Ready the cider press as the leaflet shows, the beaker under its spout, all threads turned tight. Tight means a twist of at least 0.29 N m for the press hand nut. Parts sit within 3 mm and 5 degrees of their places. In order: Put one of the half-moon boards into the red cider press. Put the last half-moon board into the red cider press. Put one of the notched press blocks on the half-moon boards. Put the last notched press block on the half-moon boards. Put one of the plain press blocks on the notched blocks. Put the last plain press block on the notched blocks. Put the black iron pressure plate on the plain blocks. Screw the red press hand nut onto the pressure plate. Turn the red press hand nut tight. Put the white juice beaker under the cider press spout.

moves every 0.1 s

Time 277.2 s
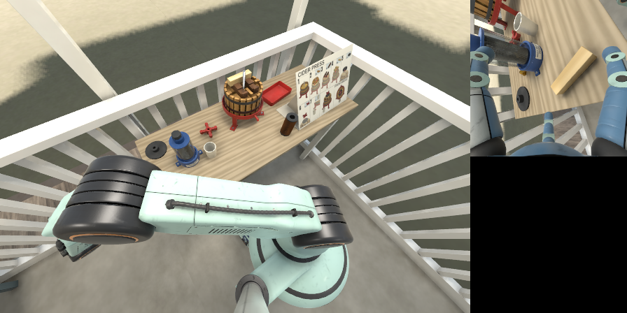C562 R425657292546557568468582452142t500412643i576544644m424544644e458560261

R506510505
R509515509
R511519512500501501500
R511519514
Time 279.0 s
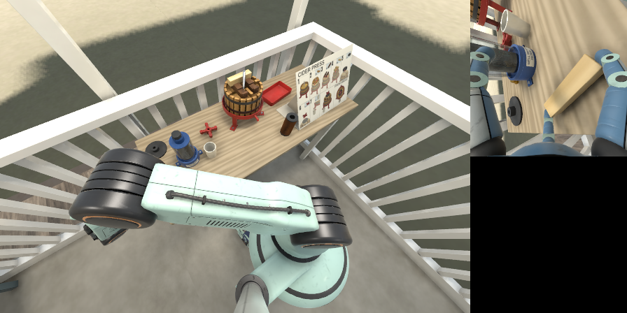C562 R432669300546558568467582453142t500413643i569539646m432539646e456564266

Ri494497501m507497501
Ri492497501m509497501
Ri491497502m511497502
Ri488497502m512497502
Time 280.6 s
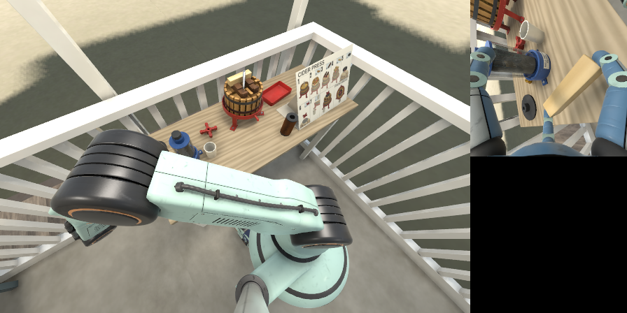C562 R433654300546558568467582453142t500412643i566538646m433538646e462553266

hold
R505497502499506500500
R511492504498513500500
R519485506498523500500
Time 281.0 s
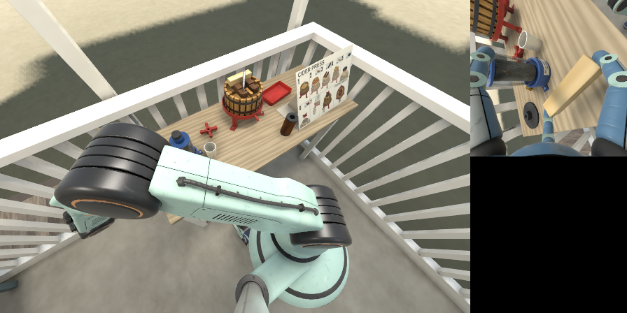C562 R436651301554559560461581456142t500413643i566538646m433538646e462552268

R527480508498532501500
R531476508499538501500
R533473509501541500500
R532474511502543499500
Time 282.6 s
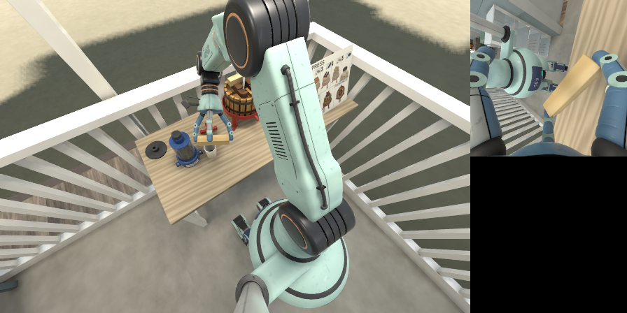C562 R478622333497559419499581559142t500413643i566538646m433538646e508536320

R519487531501539502500
R518487532501539501500
R518487534501540500500
R518488536501540499500
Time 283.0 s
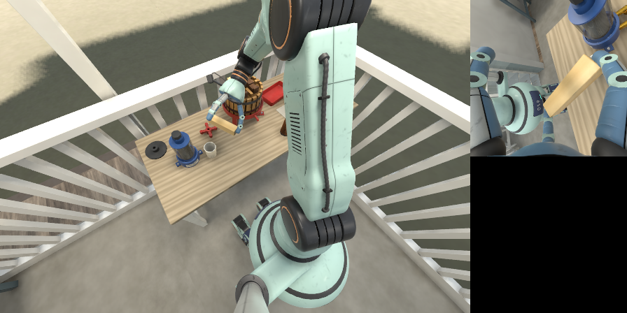C562 R483617346456559432528580552142t500412643i566538646m433538646e524529319

R517489538500541499500
R517490540500542499500
R518491541500542498500
R518492543499541499500
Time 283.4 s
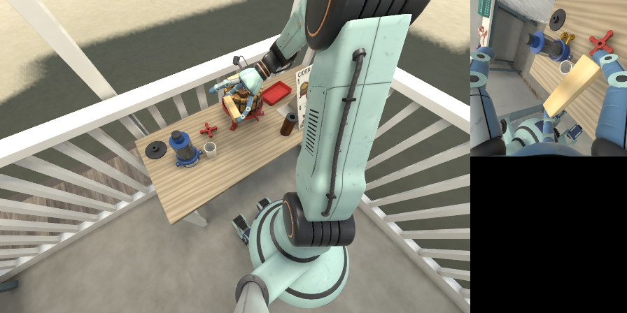C562 R491612368424560477557580520142t500412643i566538646m433538646e534523314

R518493544499541500500
R518494546500542500500
R518495545501541501500
R519497544501541502500
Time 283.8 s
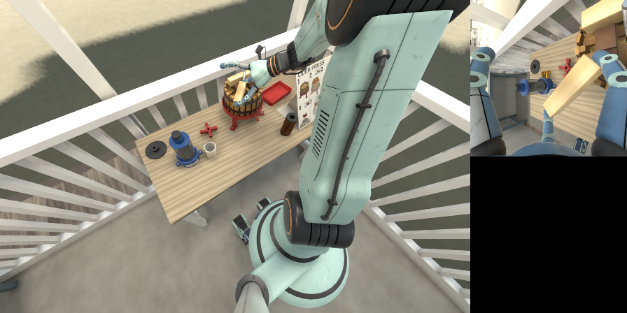C562 R500609390423558526555581483142t500412643i566538646m433538646e538519307

R520499544501541501500
R520501542501539500500
R518503537500536500500
R514505526499528500500
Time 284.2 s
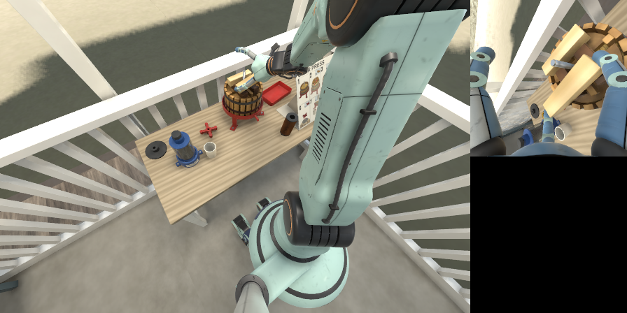C562 R510610408447557563536582456142t500412643i566538646m433538646e536517303

R509504515499518499500
R503502507500509499500
R499501502500503499500
hold
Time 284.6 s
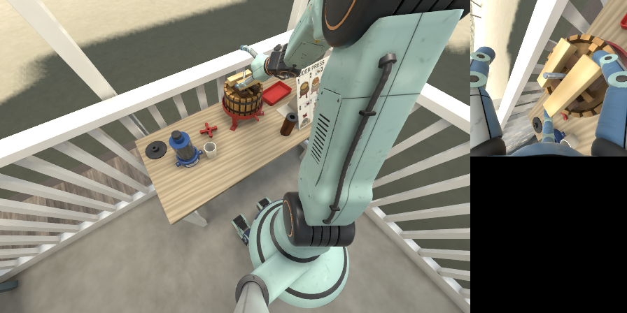C562 R512611411455558568531582451142t500412643i566538646m433538646e535517303

R499500500
R499500500501500500500
R499502498504500503500
R500505497508499505500
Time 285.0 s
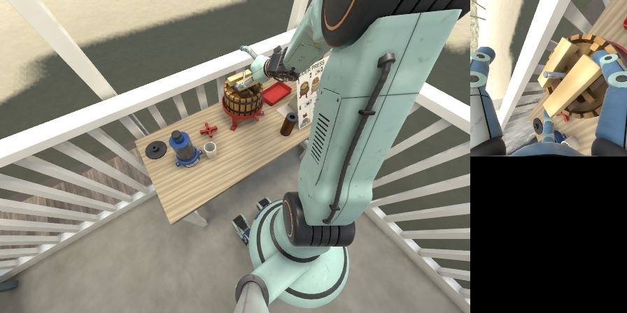C562 R511611410454555570529583453142t500412643i566538646m433538646e535517303

R501506497510499506500
R501506497511500507500
R501506498508500505500
R501506499
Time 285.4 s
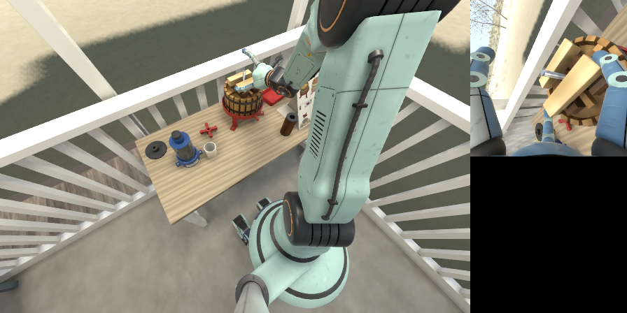C562 R512613409450541576522591466142t500412643i566538646m433538646e536520308

R500505499
R500504499
R500502500499500499500
R500501501497500498500
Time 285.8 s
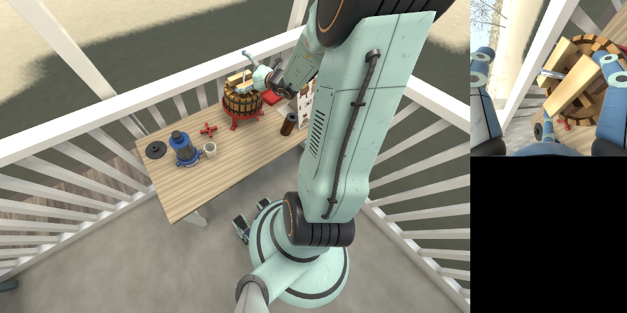C562 R512615409450542576523591465142t500412643i566538646m433538646e536520309

R499501501495500497500
R498502502494500496500
R497502503494500496500
R498502503494500496500
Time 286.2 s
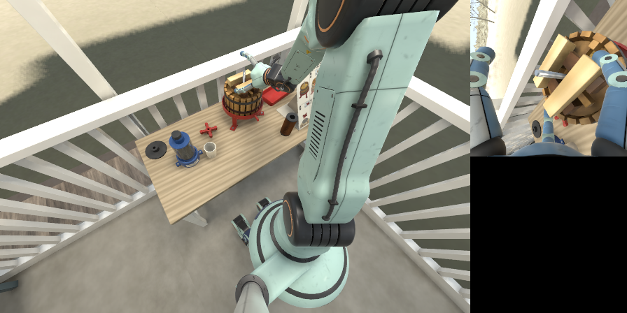C562 R511616410452551572527586457142t500412643i566538646m433538646e535519308

R498502503494500496500
R498502503495500497500
R499502502496500497500
R499502502497500498500
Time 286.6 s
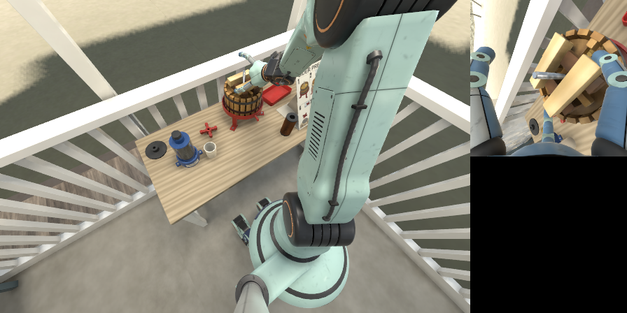C562 R510617411455557568531582452142t500412643i566537646m433538646e534519307

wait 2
R500501500500500500500
hold
Ri499500500m502500500
Rm501500500
Rt500499500i501501500m499501500
Rt500497499i502502501m498502501
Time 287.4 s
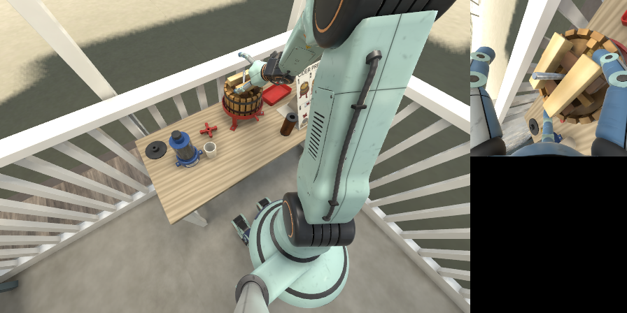C562 R510617412456559568532581451142t500412643i567537646m432537646e534519308

Rt500495497i504503500m496503500
Rt500499500i506505499m494505499
Rt500503502
Rt500505503i502502499m499502499
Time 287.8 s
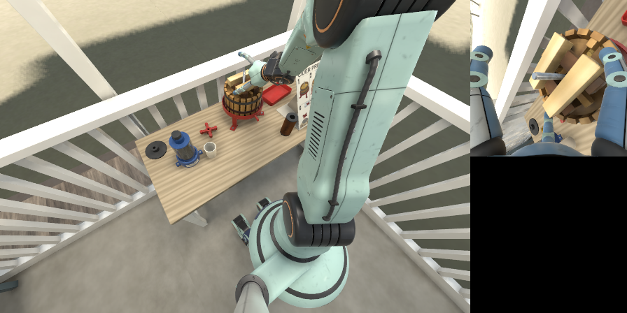C562 R510617412455558568532581451142t500411643i574542645m424543645e534519308

Rt500505502
hold
hold
R500496500
R501491499
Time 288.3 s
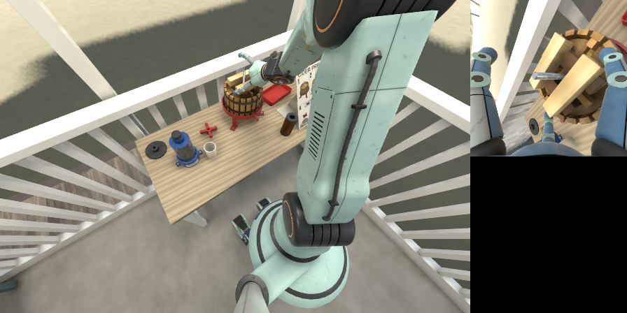C562 R510617411455558568532581451142t500415644i573542645m426543645e534519307

R503484495
R506477490
R510472485
R512472482
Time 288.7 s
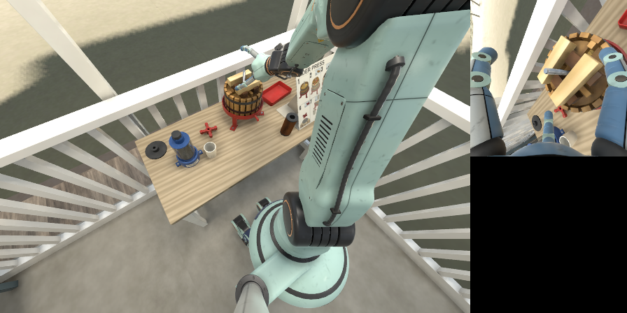C562 R512609408455558568532581451142t500415644i573542645m426543645e535515299

R510479484
R506487490
R503493496
hold
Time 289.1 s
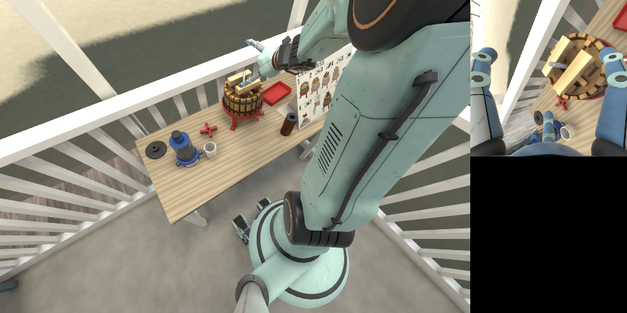C562 R516601403456558568532581451142t500415644i573542645m426543645e536512291

R500500500
hold
R499501499t500505502i495498502m504498502
R493502498499497499500t500511502i490495502m509495502
R484504496499493497500t500511502m509495502
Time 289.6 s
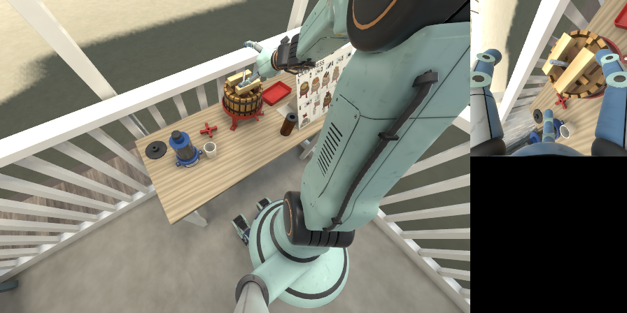C562 R514601402454560566534580451140t500422646i567539647m432539646e535512291

R472508492499487494500t500508501i489494501m512493501
R461511489499482492500t500508500i491494500m510494500
R455513488498480491500t500507500i491494500m510494500
R452515488498479491500t500507500i491495500m510494500
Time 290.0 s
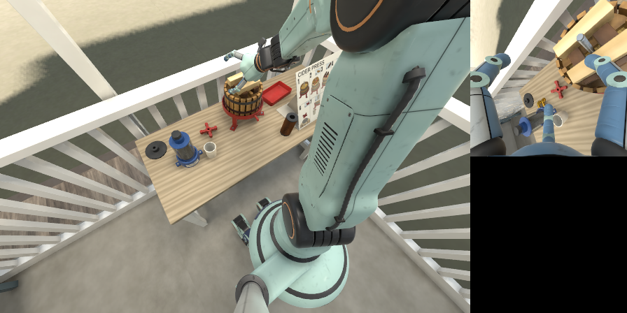C562 R496607397446567551556574462115t500432647i556532647m444532647e533513294

R452515489499478491500t500506500i491495500m510494500
R452516489499477492500t500507500i491495500m510494500
R453518489499477492500t500507500i491495500m510494500
R453520488499478492500t500508500i491495500m510494500
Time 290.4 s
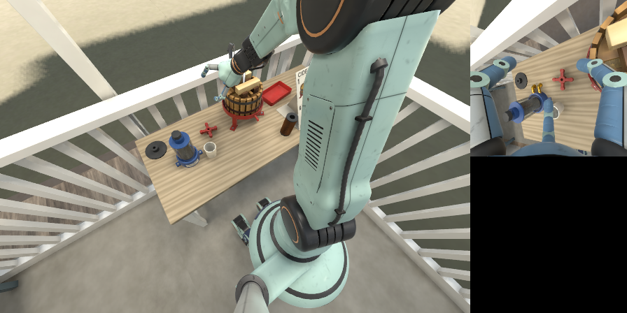C562 R478613392442574534573566480095t500440647i547527647m454526647e528517301

R453521488499479492500t500508500i490494500m510494500
R454521487499479492500t500509500i490494500m510494500
R455522486499479491500t500509500i491494500m505498500
R455523486499479491500t500508500i495497500m505498500
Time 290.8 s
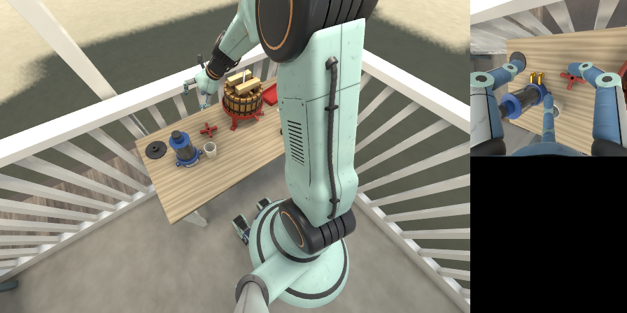C562 R455625385446584512584553508070t500451647i535520647m465520647e519524309

R455523486499480491500t500511500i496498500
R455523485499480491500t500502499i496498499m504497499
R455524483500480491500t500511497i484491495m515491495
R455524483501480490500t500503499i497498499m503498499
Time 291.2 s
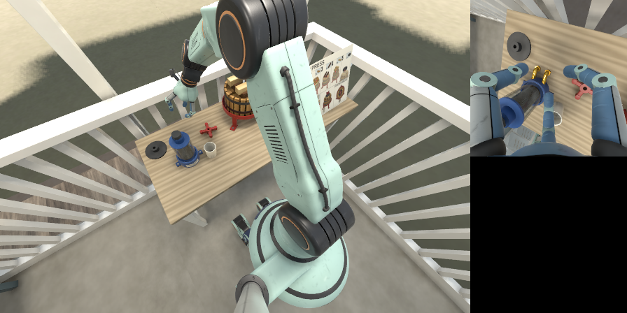C562 R435635377458591496585540534050t500461645i526515645m474515645e506534316

R455524482501480489500t500513498i488493496m512493496
R456523482502481489500t500501501i508505502m493504502
R456524481503482489500m493504502
R456524480504482489500
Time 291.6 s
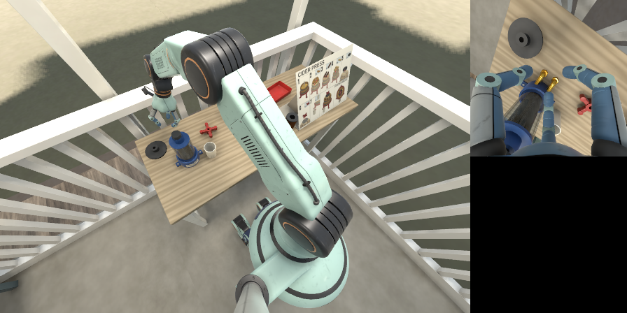C562 R419645370475596490579526556050t500465646i528516646m472516645e489549319

R457525479505482489500t500498501
R458525478505482490500
R460524477506483491500
R464522478507485492500
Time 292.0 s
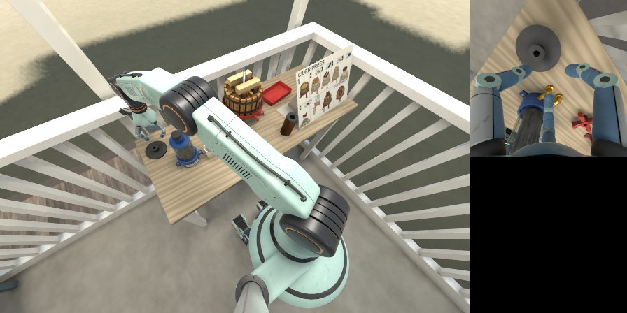C562 R401655361493600493563509577058t500463647i532519646m468518646e473569315

R472516482507489494500
R482511488505493497500
R492505495502496499500
hold
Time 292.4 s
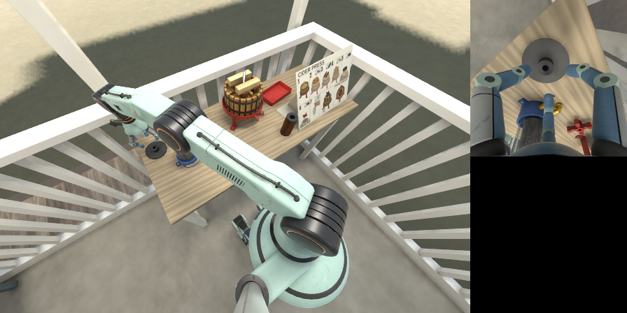C562 R393661355500600500553500584058t500463647i532519646m468518646e465581310

hold
hold
R501506499
R502513498
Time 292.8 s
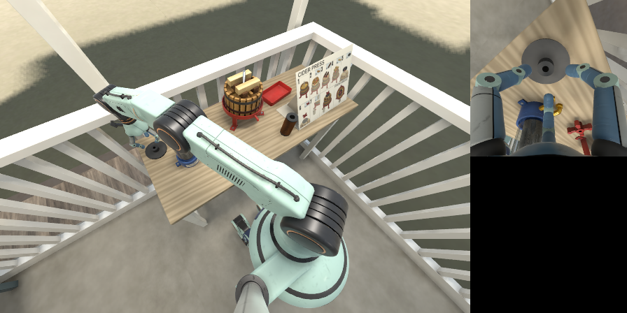C562 R393663355500600500554500584058t500463647i532519646m468518646e465581310

R503520497
R503524496
R502525497
R501522499
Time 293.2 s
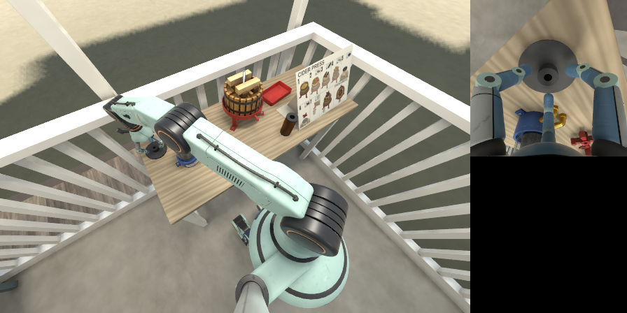C562 R394671354500600500554500584058t500463647i532519646m468518646e465583310

R500516500
R500510500
R500504500
hold
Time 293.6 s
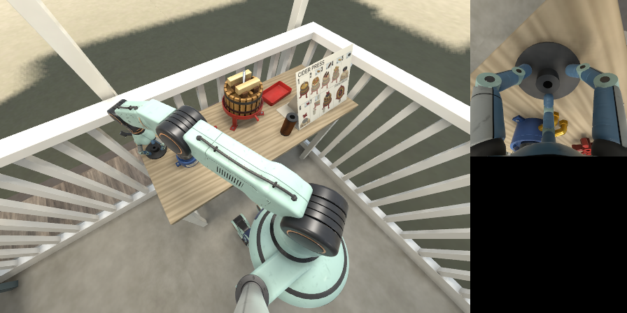C562 R394676354500600500554500584058t500463647i532519646m468518646e464586311

R500500500
hold
Rt500506500i495497500m505497500
Rt500512500i490494500m510494500
Rt500512500i490494500m510494500
Rt500512500i490494500m510494500
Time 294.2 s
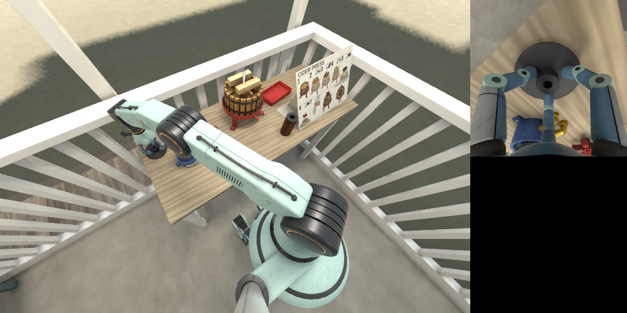C562 R394676354500600500554500584040t500473647i525514647m475514647e464586311

Rt500503499i496498499m503498499
Rt500511495i487492494m513493494
Rt500519490i477487486m523487486
Rt500526486i470483480m530483480
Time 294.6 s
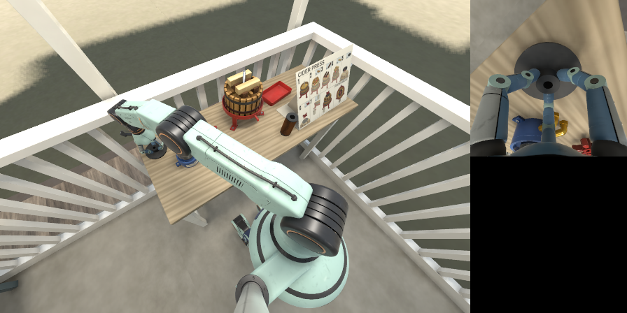C562 R394677354500600500554500584029t500477646i519511645m481511645e464586311

Ri472483481m528483481
R500494500t500524487
R500487500
R500475500
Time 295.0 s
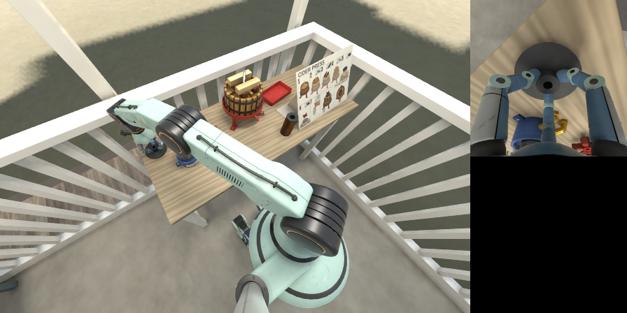C562 R394675354500600500554500584027t500478645i518511645m481511645e465585310

R500467500
R500467500
R500474500
R500485500
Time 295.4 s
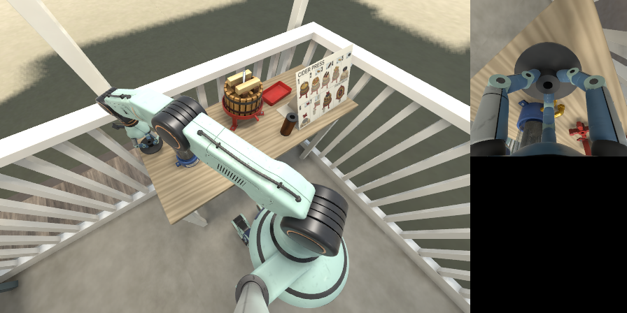C562 R394662354500600500554500584027t500478645i518511645m482511645e466578310

hold
hold
Ri474482481
R502497501
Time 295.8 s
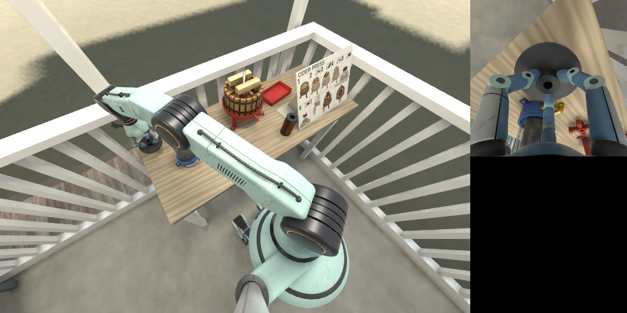C562 R394661354500600500554500584027t500478645i518511645m482511645e466577310

R506494504500498500500
R512489509500496500500
R520483517499492500500m526482481
R529477523498489499500
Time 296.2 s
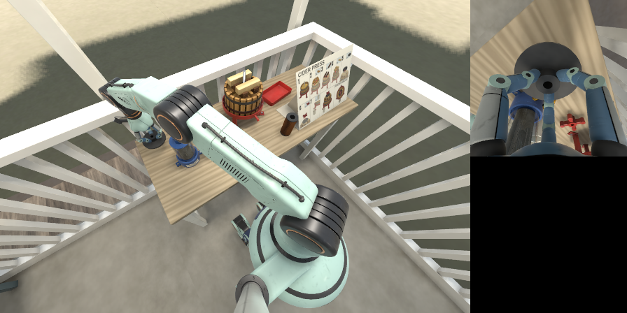C562 R401657359500600499546501589027t500478645i519511645m482511645e469572312

R534474527499487499500
R537472527499486500500
R538471526499486500500
R538471526499486500500
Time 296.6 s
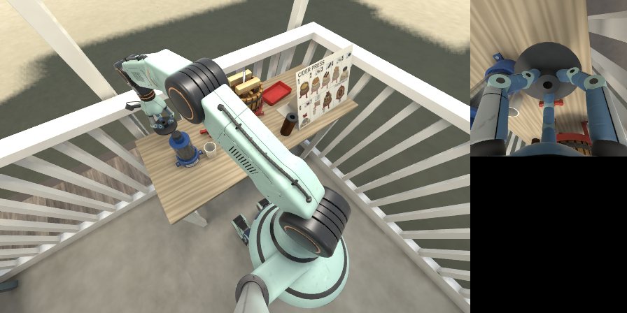C562 R417645371501600498526502597027t500478645i518511645m482511645e479561317

R537473525499486500500
R538473525500487500500
R539473524500487499500
R540473523499486499500m525481481
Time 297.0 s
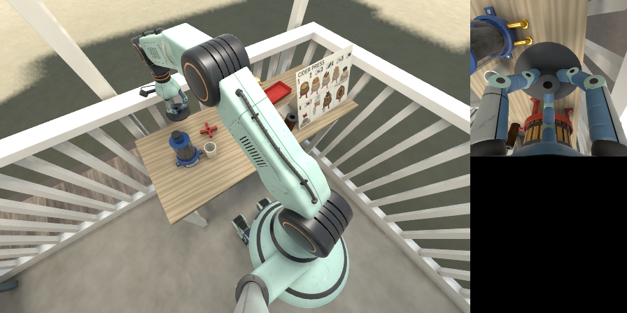C562 R432636380501600498508502600027t500478645i518511645m482511645e488552320

R541473523499486500500
R541473523500486500500
R541474521500487500500
R541474520500487500500
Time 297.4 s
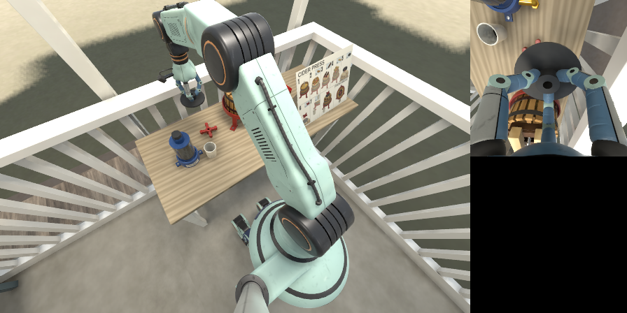C562 R450625390501600497487503599027t500478645i518511645m481511645e498545322

R541473521500486500500
R541474520500487500500i475482482m526481482
R542473519500487500500
R542474518500487500500
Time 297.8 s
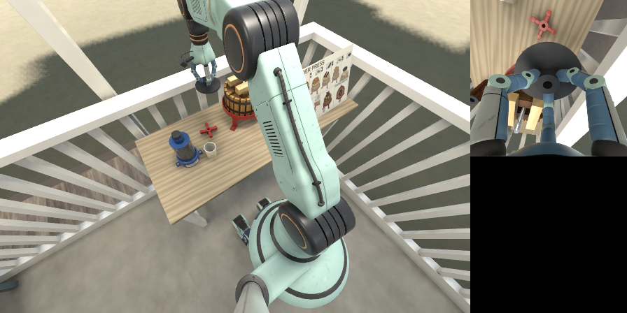C562 R470612400501600498465502594027t500478645i518511645m482511645e507541324

R543474518501486500500
R544477518501486499500
R545481518501486499500
R546485518501486499500
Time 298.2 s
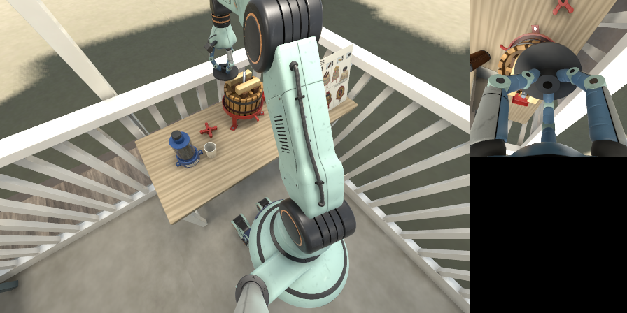C562 R487604407502600499448501585027t500477646i518511645m482511645e516539326

R546492517500486500500
R542498515499487501500
R531501511499491501500
R520502507500495501500
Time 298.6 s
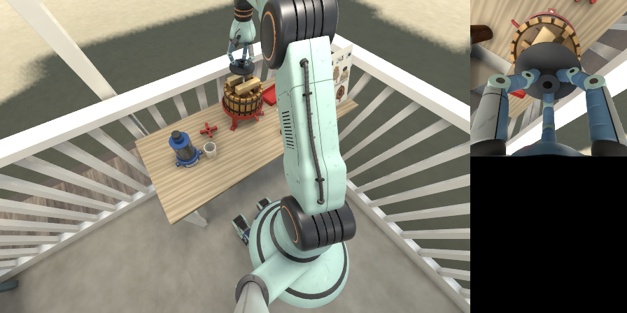C562 R506603414501600499432501574027t500477646i518511645m482511645e523540329

R510501503500497500500
hold
hold
hold
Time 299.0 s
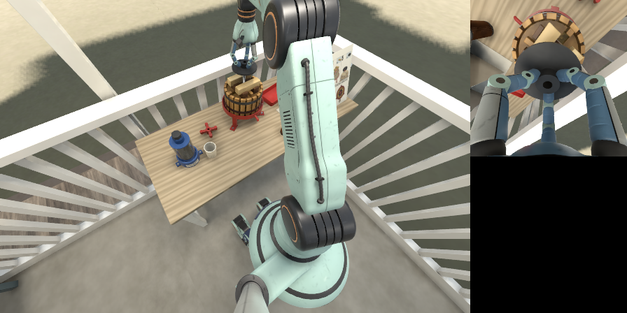C562 R508604415501600499431501572027t500477646i518511645m482511645e524540330

R500500500
R501503500501500500500t500525487i475481482m525481482
R501505499
R500505499
